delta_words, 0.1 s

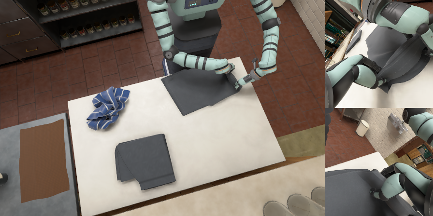R 366 1079 556, 1 100 0, 89 -1 46, 21, tips 13 24 104, 18 57 105, 3 58 105. L 424 1057 450, 0 100 0, 89 0 46, 4, tips 14 -32 104, 18 -49 105, 4 -49 105. Base. Camera 1943, -4 96 28, 100 4 0

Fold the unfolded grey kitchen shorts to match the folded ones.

R left 1 down 4 tipaway 0 close 15t501512497i500491498m500496499 L near 1 close 4t503470484i498522490m500510495 B500500500
